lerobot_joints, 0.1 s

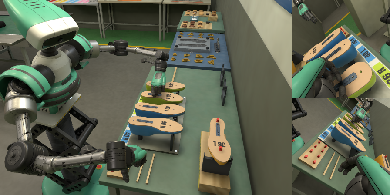R joints 64 53 -31 71 98 -103 -74, 525 -353 176, 2 1 -100, 4 100 1, 58, tips 15 10 124, 24 83 125, 6 83 125, -10 40 66, -21 39 60. L joints 74 55 -64 91 109 -78 -61, 502 196 122, -1 0 -100, 1 100 0, 4, tips 18 -33 106, 18 -60 108, 7 -45 62, -10 -43 56, -22 -42 50. Torso joints 233. Base. Camera 705 -804 802, -21 80 -56, 97 23 -3
{"right_j1.pos": 64.5, "right_j2.pos": 53.2, "right_j3.pos": -31.2, "right_j4.pos": 71.2, "right_j5.pos": 98.5, "right_j6.pos": -102.9, "right_j7.pos": -74.4, "right_grip.pos": 60, "right_thumb_x.pos": 15.1, "right_thumb_y.pos": 10.0, "right_thumb_z.pos": 124.2, "right_index_x.pos": 23.7, "right_index_y.pos": 82.8, "right_index_z.pos": 125.2, "right_middle_x.pos": 6.2, "right_middle_y.pos": 83.1, "right_middle_z.pos": 125.2, "right_ring_x.pos": -9.9, "right_ring_y.pos": 40.3, "right_ring_z.pos": 66.0, "right_little_x.pos": -21.4, "right_little_y.pos": 38.8, "right_little_z.pos": 59.7, "left_j1.pos": 74.5, "left_j2.pos": 55.5, "left_j3.pos": -63.9, "left_j4.pos": 90.9, "left_j5.pos": 108.9, "left_j6.pos": -77.9, "left_j7.pos": -60.6, "left_grip.pos": 4, "left_thumb_x.pos": 18.1, "left_thumb_y.pos": -33.0, "left_thumb_z.pos": 106.5, "left_index_x.pos": 18.1, "left_index_y.pos": -59.6, "left_index_z.pos": 107.7, "left_middle_x.pos": 6.7, "left_middle_y.pos": -44.9, "left_middle_z.pos": 62.3, "left_ring_x.pos": -9.9, "left_ring_y.pos": -43.3, "left_ring_z.pos": 55.6, "left_little_x.pos": -21.9, "left_little_y.pos": -42.0, "left_little_z.pos": 50.5, "t1.pos": 232.8, "forward.pos": 0.0, "left.pos": 0.0, "turn_left.pos": 0.0}

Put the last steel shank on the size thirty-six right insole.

{"right_j1.pos": 64.5, "right_j2.pos": 53.2, "right_j3.pos": -31.2, "right_j4.pos": 71.2, "right_j5.pos": 98.5, "right_j6.pos": -102.9, "right_j7.pos": -74.4, "right_grip.pos": 60, "right_thumb_x.pos": 15.4, "right_thumb_y.pos": 9.4, "right_thumb_z.pos": 124.3, "right_index_x.pos": 23.7, "right_index_y.pos": 82.8, "right_index_z.pos": 125.1, "right_middle_x.pos": 6.2, "right_middle_y.pos": 82.9, "right_middle_z.pos": 125.2, "right_ring_x.pos": -9.9, "right_ring_y.pos": 40.3, "right_ring_z.pos": 66.0, "right_little_x.pos": -20.8, "right_little_y.pos": 39.0, "right_little_z.pos": 59.4, "left_j1.pos": 74.5, "left_j2.pos": 55.5, "left_j3.pos": -63.9, "left_j4.pos": 90.9, "left_j5.pos": 108.9, "left_j6.pos": -77.9, "left_j7.pos": -60.6, "left_grip.pos": 1, "left_thumb_x.pos": 17.1, "left_thumb_y.pos": -33.0, "left_thumb_z.pos": 106.5, "left_index_x.pos": 18.1, "left_index_y.pos": -58.6, "left_index_z.pos": 107.7, "left_middle_x.pos": 6.7, "left_middle_y.pos": -44.9, "left_middle_z.pos": 62.2, "left_ring_x.pos": -10.1, "left_ring_y.pos": -43.5, "left_ring_z.pos": 55.4, "left_little_x.pos": -21.5, "left_little_y.pos": -42.0, "left_little_z.pos": 50.4, "t1.pos": 232.8, "forward.pos": 0.0, "left.pos": 0.1, "turn_left.pos": 0.0}
